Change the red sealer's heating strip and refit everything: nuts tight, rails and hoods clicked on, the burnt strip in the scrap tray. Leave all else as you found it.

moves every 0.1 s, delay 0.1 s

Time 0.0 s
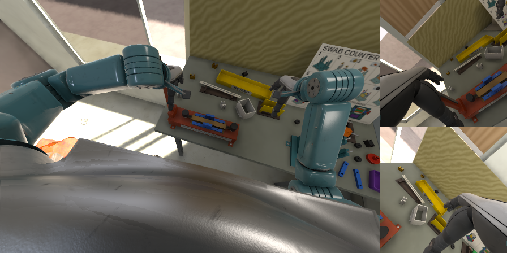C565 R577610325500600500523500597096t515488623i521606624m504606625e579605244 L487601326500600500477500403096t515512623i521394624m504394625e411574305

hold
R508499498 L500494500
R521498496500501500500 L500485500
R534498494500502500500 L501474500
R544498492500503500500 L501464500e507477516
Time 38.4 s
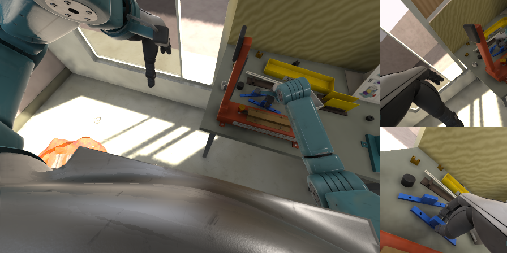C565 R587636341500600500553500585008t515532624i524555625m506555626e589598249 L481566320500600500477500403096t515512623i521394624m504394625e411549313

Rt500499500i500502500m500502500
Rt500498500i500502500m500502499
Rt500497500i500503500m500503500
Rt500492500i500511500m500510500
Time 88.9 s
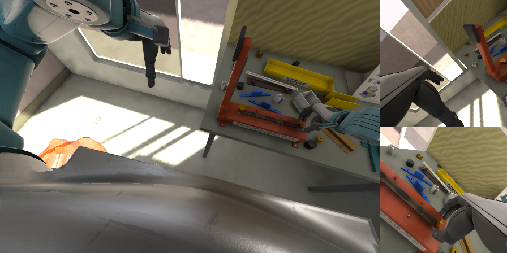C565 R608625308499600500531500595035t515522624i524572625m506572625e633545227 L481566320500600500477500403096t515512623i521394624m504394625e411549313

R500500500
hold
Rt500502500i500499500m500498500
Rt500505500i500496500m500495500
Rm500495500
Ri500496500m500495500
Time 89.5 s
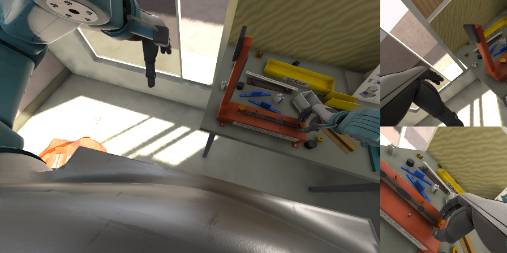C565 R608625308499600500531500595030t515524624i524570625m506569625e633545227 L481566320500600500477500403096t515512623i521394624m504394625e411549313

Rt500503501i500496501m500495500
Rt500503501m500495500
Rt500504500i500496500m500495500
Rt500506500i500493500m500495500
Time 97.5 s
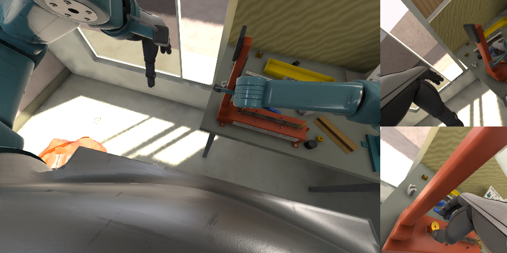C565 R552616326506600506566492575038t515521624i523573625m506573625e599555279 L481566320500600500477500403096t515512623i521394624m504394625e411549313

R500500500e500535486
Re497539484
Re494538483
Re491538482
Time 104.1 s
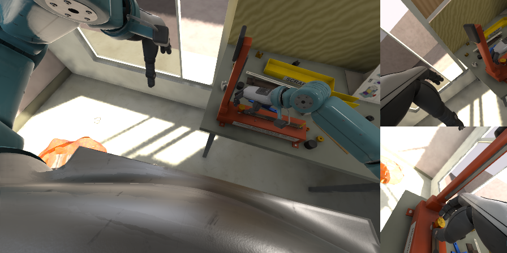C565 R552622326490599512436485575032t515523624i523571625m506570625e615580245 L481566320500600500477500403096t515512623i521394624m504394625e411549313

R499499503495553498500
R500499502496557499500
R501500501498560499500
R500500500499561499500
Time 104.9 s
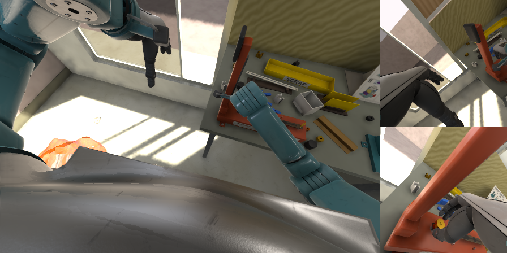C565 R552622326505600507565492575032t515523624i523571625m506570625e581600253 L481566320500600500477500403096t515512623i521394624m504394625e411549313

hold
Rt500505500i500495500m500495500
R499500500500500500500
Ri500495500m500495500
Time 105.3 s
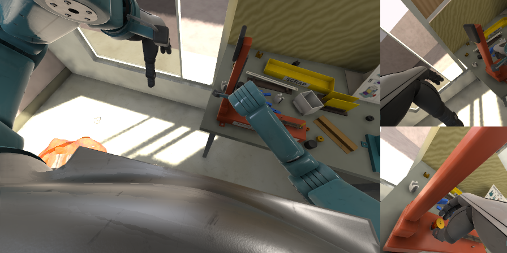C565 R552622326506600506565492575030t515524624i523570626m506570626e580600253 L481566320500600500477500403096t515512623i521394624m504394625e411549313

Rt500499500i500494500m500494500
Rt500498500i500495500m500495500
Ri500494500m500494500
Ri500494500m500494500
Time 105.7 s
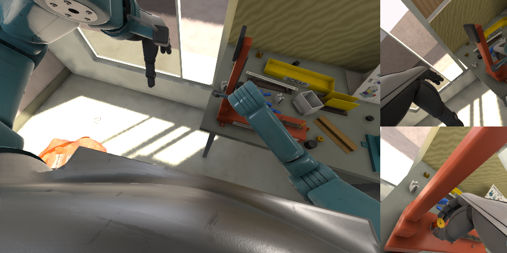C565 R552622326506600507566491575022t515525624i523563626m506562626e580600253 L481566320500600500477500403096t515512623i521394624m504394625e411549313

Ri500494500m500499500
Rt500504500i500498499m500498499
Rt501509498i499497498m500497497
Rt501512497i499496497m500495497
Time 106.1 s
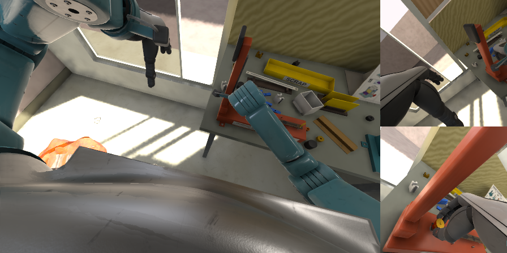C565 R552622326506600507566491575019t515525625i524559626m506560626e580600253 L481566320500600500477500403096t515512623i521394624m504394625e411549313

Rt501507498i499496498m500496498
R500500500500489500500t500506499
R500500500500466500500
R500500500500448500500e555484480
R500501500500442500500
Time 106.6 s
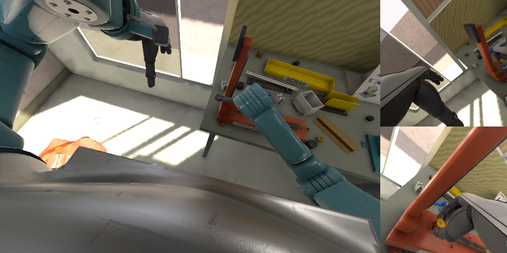C565 R552622326504600507548492588018t515526624i524560625m507560625e586599250 L481566320500600500477500403096t515512623i521394624m504394625e411549313

R500501499500442501500t500508498
R500501499500443501500t500509498i499495499m499495498
R501501499499445501500t500509498
R501501499499449501500
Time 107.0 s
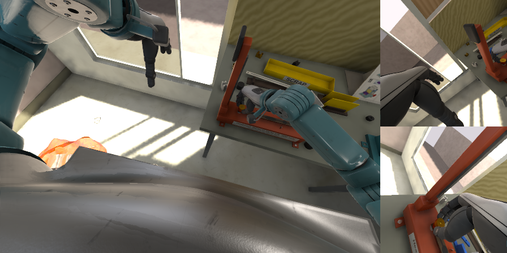C565 R552622326498600508466492594018t515527624i524560625m506560625e608587245 L481566320500600500477500403096t515512623i521394624m504394625e411549313

R501501500500452501500i499494498
R501501500500452501500
R501501500500449500500
R501501501499446500500
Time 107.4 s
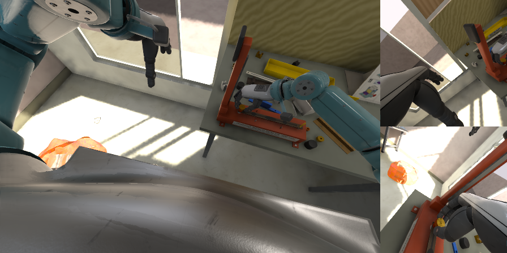C565 R552622326493600504413492548017t515528624i524560625m506560625e612577253 L481566320500600500477500403096t515512623i521394624m504394625e411549313

R501501500499443500500
R501500500500441500500
R501501500500440499500
R501500500500440499500
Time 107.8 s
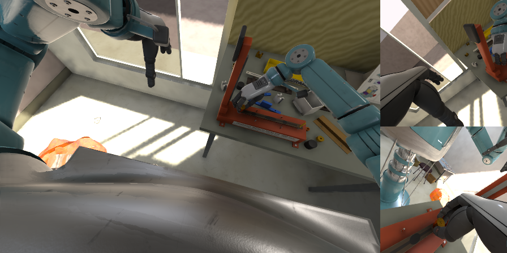C565 R552622326491600498405491469017t516528624i524560625m506560625e598572272 L481566320500600500477500403096t515512623i521394624m504394625e411549313

R501500500499440499500
R501500500499452498500
R501499500500474498500
R501499500500492499500t498508498
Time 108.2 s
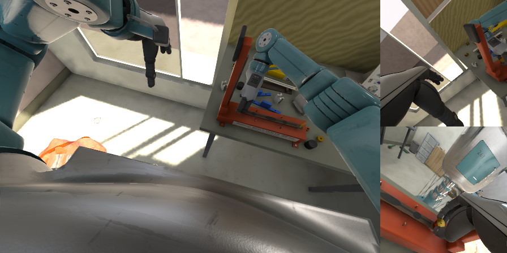C565 R552622326495600492458491410017t516528624i524560625m506560625e574562287 L481566320500600500477500403096t515512623i521394624m504394625e411549313

hold
R501500501
hold
hold
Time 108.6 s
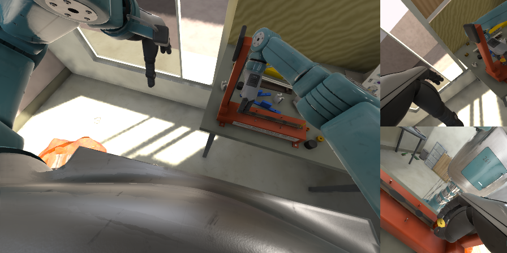C565 R552622326496600492464491407017t514528624i524560625m506560625e571561288 L481566320500600500477500403096t515512623i521394624m504394625e411549313

R501500500500496500500t500504499i500497499m500497499
R500500500500494500500t500501500i500499500m500499500
R500500501500499499500t500499500i500501500m500501500
R501500501500509499500t500499500i500502500m500502500
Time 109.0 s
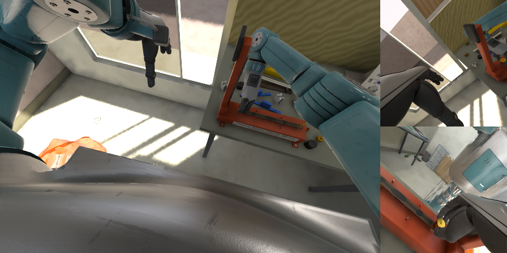C565 R552622326497600491469491405018t514527624i524560625m506561626e570561288 L481566320500600500477500403096t515512623i521394624m504394625e411549313

R501501500500529501500t500498500i500502500m500502500
R500501500499548502500t500497500i500503500m500502500e553519478
R501500500496557504500t501495500i500509500m500508500
R501500500496560506500t501497500m500508499
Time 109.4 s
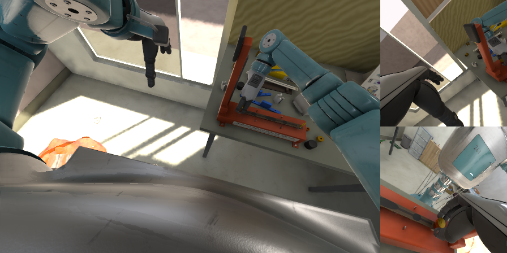C565 R552622326494600493435491424023t514525624i524563626m506564626e581565284 L481566320500600500477500403096t515512623i521394624m504394625e411549313

R501500500498561505500t501499500i500505499m500506499e558528445
R501499499499560504500i500501500m501502500
R500499498500556502500
R500500498501552501500
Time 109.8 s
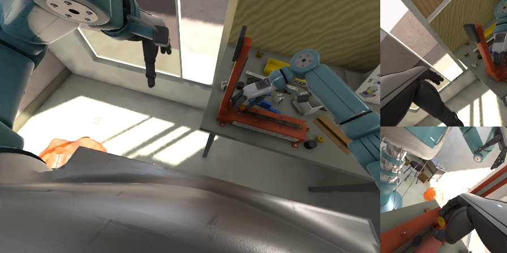C565 R552622326484599500401484501033t514523624i524570625m506571625e604576263 L481566320500600500477500403096t515512623i521394624m504394625e411549313

R498499499501549501500m500499500e520510459
R498499499501546501500e508514467
R498499499500544500500
R498499500498546499500
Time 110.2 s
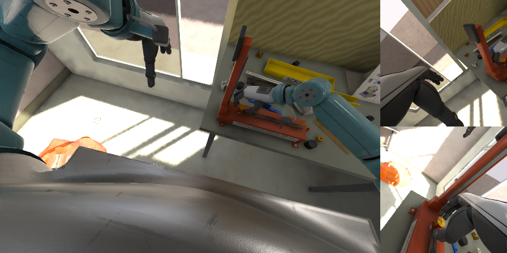C565 R552622326488599511426484566032t515523624i524570626m507570625e613581246 L481566320500600500477500403096t515512623i521394624m504394625e411549313

R498499502496550498500
R500499502495554499500
R501500502496558499500
R500500501498560499500
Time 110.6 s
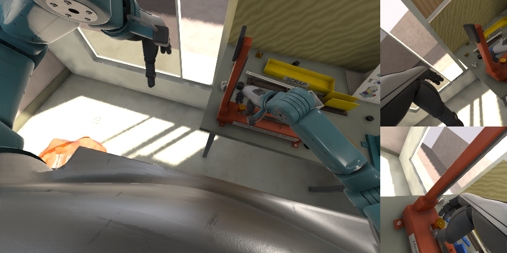C565 R552622326498599510487490599032t515523624i524570626m507570625e603592243 L481566320500600500477500403096t515512623i521394624m504394625e411549313

R499500500499560499500
R499500499499545499500e455508522
R499500499499522499500
hold
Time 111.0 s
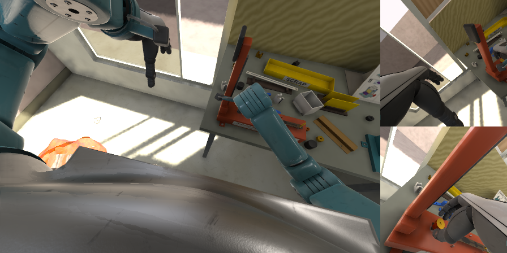C565 R552622326505600507562492578032t515523624i524570626m507570625e580601251 L481566320500600500477500403096t515512623i521394624m504394625e411549313

hold
Ri500499500m500499500
Rt501504500i500494500m500495500
Rm500495500
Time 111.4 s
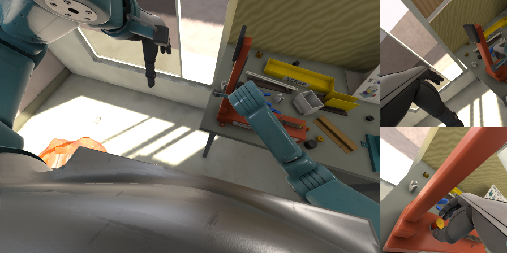C565 R552622326506600506566491575032t515523624i524570626m507570625e579601252 L481566320500600500477500403096t515512623i521394624m504394625e411549313

Ri500494500m500495500
Rt500499501i500494500m500494500
Rt500498500i500494500m500495500
Ri500494500m500494500
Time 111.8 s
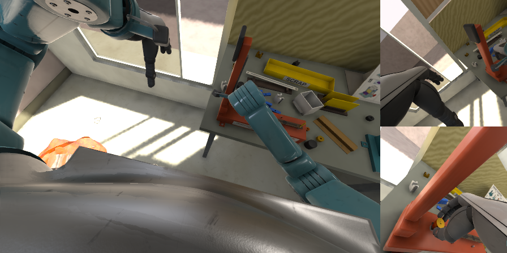C565 R552622326506600506566492575023t515525624i524563626m507564626e579601253 L481566320500600500477500403096t515512623i521394624m504394625e411549313

Ri500498500m500494500
Rt500502500i499498499m500499499
Rt500506499i499496498m500498498
Rt501510498i499494498m500497497
Rt501511498i499493498m499495498
hold
R500500500500485500500
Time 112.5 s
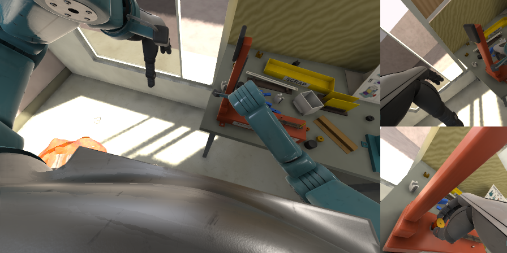C565 R552622326506600506566492575018t515526624i524559626m507559625e579601253 L481566320500600500477500403096t515512623i521394624m504394625e411549313

R500500500500461500500t500506499i499495499m500497499e542492483
R500501500500445500500
R500501499500441500500
R500501499500441501500t500508498i499494497
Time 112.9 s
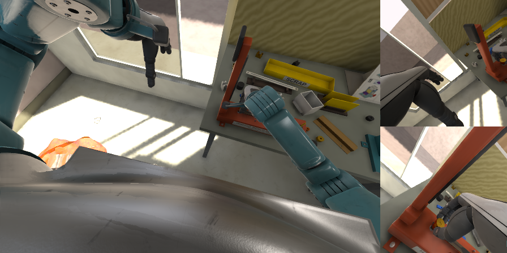C565 R552622327503600508524492597018t515526624i524559626m506559625e593597247 L481566320500600500477500403096t515512623i521394624m504394625e411549313

R500501499499442501500t501509498i498493497m500496498
R501501499499445501500m500495498
R501501499500448501500
R502501500500450501500
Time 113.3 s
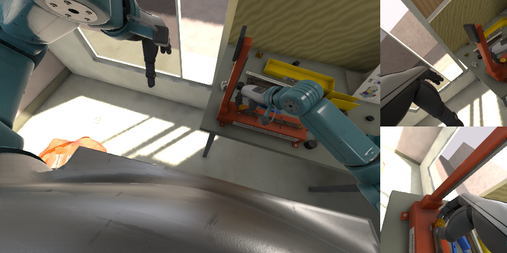C565 R551622326496600507444492582017t515527624i524559625m506560625e610584246 L481566320500600500477500403096t515512623i521394624m504394625e411549313

R502500500499449501500
R502500500499448500500
R502501500500445500500
R501501500500442500500
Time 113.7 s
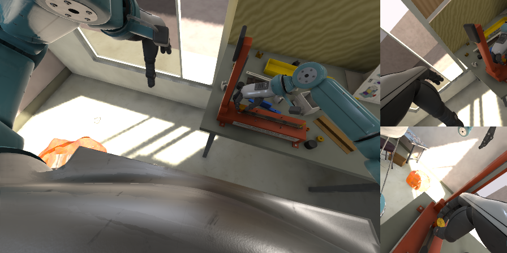C565 R552622326492600502403492523018t515527624i524560626m506560625e608577258 L481566320500600500477500403096t515512623i521394624m504394625e411549313

R501500500499441500500e455475553
R501500500499440499500
R501500501500440499500
R501500500500442499500
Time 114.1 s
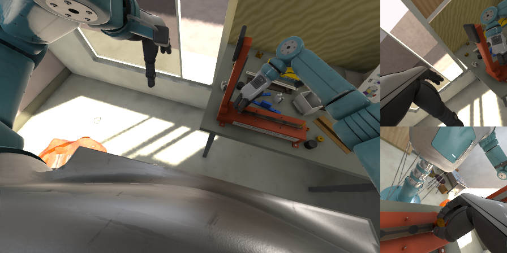C565 R551622326492600495419491442017t516527624i524560626m506560625e590568279 L481566320500600500477500403096t515512623i521394624m504394625e411549313

R502499500499460499500
R501499501499483499500
Rt499508498i499492498
hold
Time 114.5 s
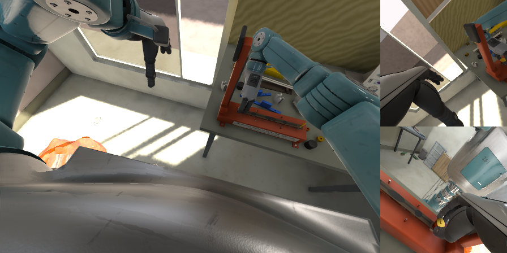C565 R552622326496600491464490407018t515527624i524560626m506560625e571561288 L481566320500600500477500403096t515512623i521394624m504394625e411549313

Rt500507498i499493498m500496498
R501500500500497499500t501503499i499498499m500498499
R501500500500494499500t501500500i500501500m500500499
R501500501500497500500t501499500i500502500m500501500
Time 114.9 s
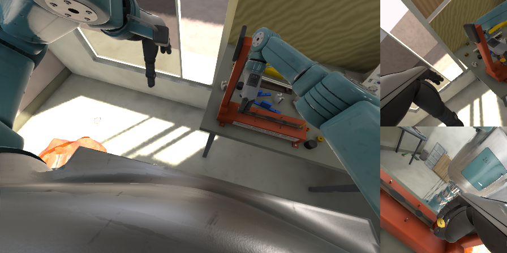C565 R552622326497600491466491406018t514527624i524560626m506560626e570561288 L481566320500600500477500403096t515512623i521394624m504394625e411549313

R501500501500506500500t501498500i500502500m500502500
R501501500500525500500t501497500i500502500m500502500
R501501500499545501500t500495500i499505499m500504499e553517480
R501501500497557503500i500508499m500508499
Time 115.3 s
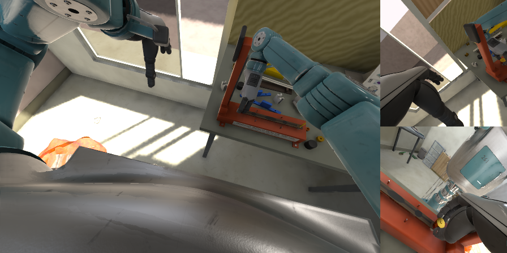C565 R552622326496600492455491411023t515525624i524563626m506563626e574562287 L481566320500600500477500403096t515512623i521394624m504394625e411549313

R501500500496560506500t500499501m500508500
R501499500498561506500t500501500i500504500m500505500e560526447
R501499499499561504500t500502500m500501500
R500499498500557502500
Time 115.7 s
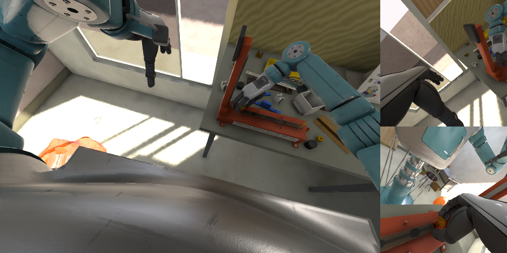C565 R552622326486599496404485475033t515522624i524570625m506571625e599572270 L481566320500600500477500403096t515512623i521394624m504394625e411549313

R500499498500553501500
R498499499501549501500e522508458
R498499498501546501500e511513466
R498498499501543501500
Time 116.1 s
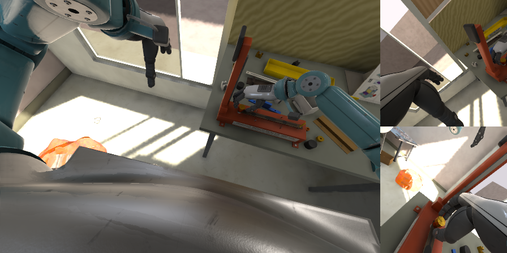C565 R552622326487599508414485550032t515523624i524570625m506571625e614577250 L481566320500600500477500403096t515512623i521394624m504394625e411549313

R498499500499544500500
R498499501496548498500
R499499502495553498500
R500499503496557499500
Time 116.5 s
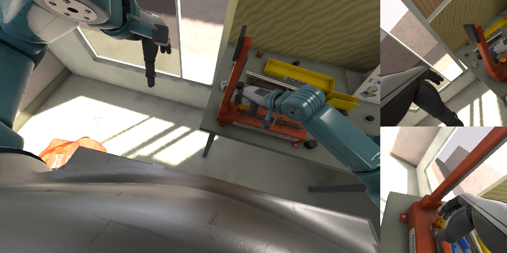C565 R552622326495599511462488592032t515523624i524570625m506571625e610586243 L481566320500600500477500403096t515512623i521394624m504394625e411548313

R501500502498560500500
R500500500499561500500
R499500499499551499500
R499500499499528498500
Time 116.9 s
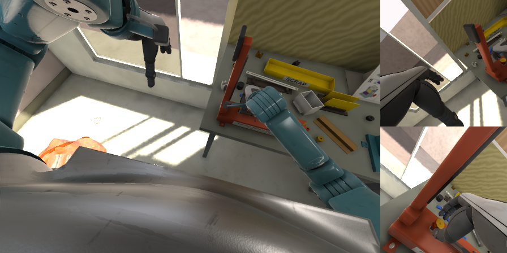C565 R552622327502600508545491589032t515523624i524570625m506571625e588599249 L481566320500600500477500403096t515512623i521394624m504394625e411548313

R500500500499509499500
hold
hold
R499500500500500499500t500504500i500496500m500496500
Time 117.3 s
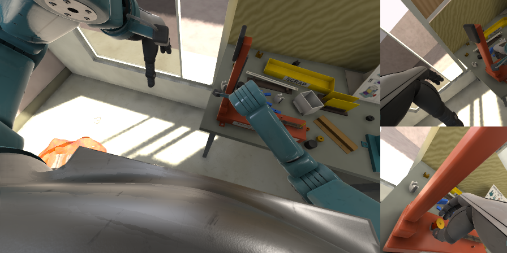C565 R552621326505600507566492575032t515523624i524570625m506571625e579600253 L481566320500600500477500403096t515512623i521394624m504394625e411548313

hold
Rt500504500i500496500m500496500
Rt500499500i500496500m500496500
Rt500498500i500496500m500496500
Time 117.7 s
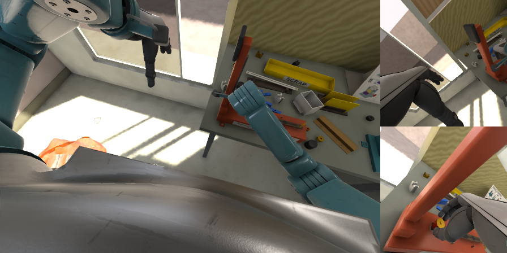C565 R552621326506600507566491575026t515526624i524567625m506567625e579600253 L481566320500600500477500403096t515512623i521394624m504394625e411548313

Ri500496500m500496500
Ri500496500m500496500
Ri500496500m500496500
Ri500495500m500496500
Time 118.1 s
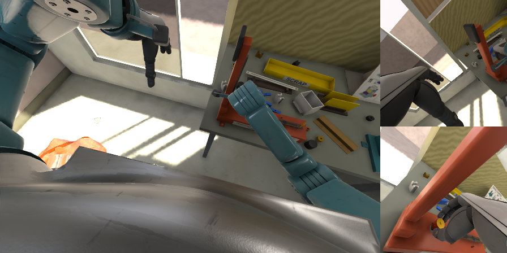C565 R552621326506600507565491575023t515524624i524562625m506562625e579600253 L481566320500600500477500403096t515512623i521394624m504394625e411548313

Ri500501500m500498500
Rt500505499i500499499
Rt501509499i499497499m500498499
hold
Ri499496499m500496498
R500501500500491500500i499495498
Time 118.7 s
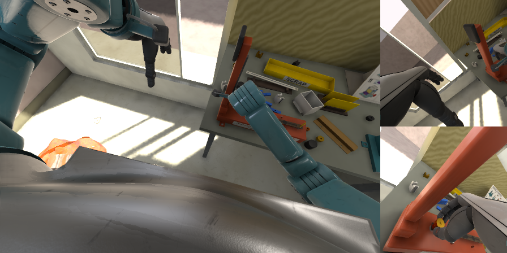C565 R552621326506600507565491575019t515526624i524560626m506560625e579600253 L481566320500600500477500403096t515512623i521394624m504394625e411548313

R501501500500469500500t500507498
R501501500500449500500t500508498e554485479
R500501499500441500500t500509498m500496499
R500500499499441501500t499510498i500495499
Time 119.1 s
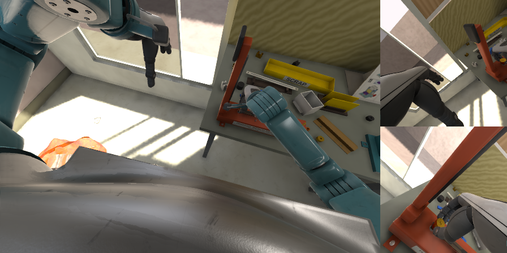C565 R552622327503600509520491598018t516527624i523560625m506559625e591598248 L481566320500600500477500403096t515512623i521394624m504394625e411549314

R500501499499442501500
R501501499499443501500i499494499m500495498
R501501500500447501500
R501501500500450501500m500494497
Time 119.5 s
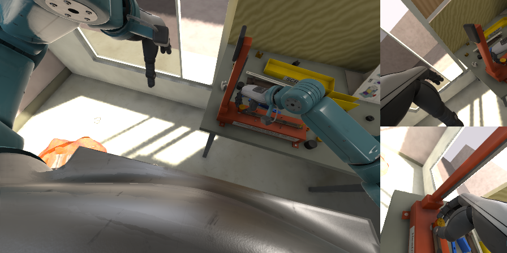C565 R552622326496600506441493580017t516528624i524560626m507560625e610584246 L481566320500600500477500403096t515512623i521394624m504394625e411549313

R501501500500450501500
R501501500499448501500
R501501500499446500500
R501501500500443500500
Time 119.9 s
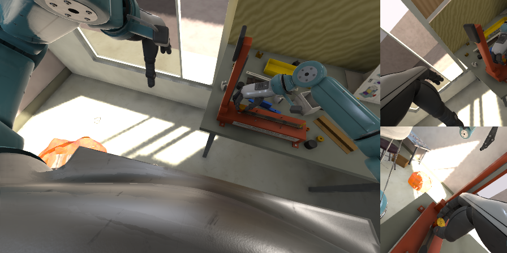C565 R552622326492600502402492519017t516528624i524560626m507560625e609576257 L481566320500600500477500403096t515512623i521394624m504394625e411549313

R501501500500441500500e457478552
R501500500500440500500
R501500501500440499500
R501500501500440499500
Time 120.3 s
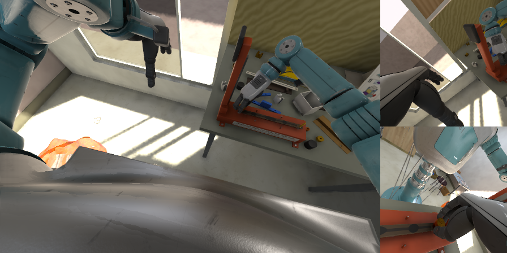C565 R552622326492600495422491438017t515528624i524560626m507560625e592569277 L481566320500600500477500403096t515512623i521394624m504394625e411549313

R501500500500454499500
R501499500500477499500
hold
hold
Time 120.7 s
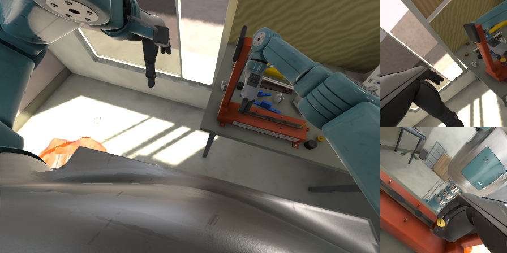C565 R552622326496600492464491407017t515528624i524560626m507560625e572561288 L481566320500600500477500403096t515512623i521394624m504394625e411549313

hold
R501500501500496500500t500504499i500497499m500497499
R501500501500494500500t501500500i500501500m500499500
R500500500500499499500t500499500m500501500
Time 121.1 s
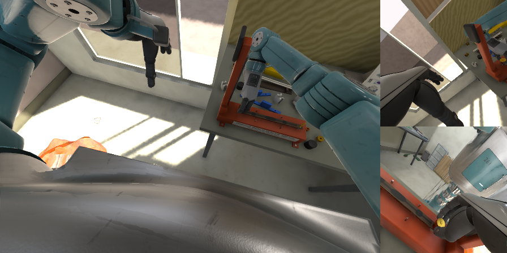C565 R552622326497600491468491406018t515527624i524560626m507561625e570561288 L481566320500600500477500403096t515512623i521394624m504394625e411549313

R501501500500509500500t500498500i500502500m500502500
R501501500500529501500t500498500i500502500
R500501501499548502500t500497500i500503500m500502500e553517479
R501500501497558504500t500495500i499509500m500508500
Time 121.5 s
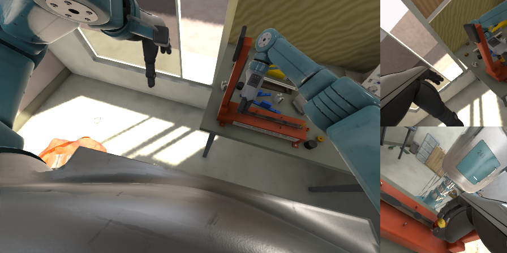C565 R552622326495600493444491418023t515525624i524563626m507563626e575563286 L481566320500600500477500403096t515512623i521394624m504394625e411549313

R502500500496560506500t500497500m500508499
R501500499497560506500t500499500i500505500e559525446
R500499499499560504500t500501500m500502500
R500499499500556502500
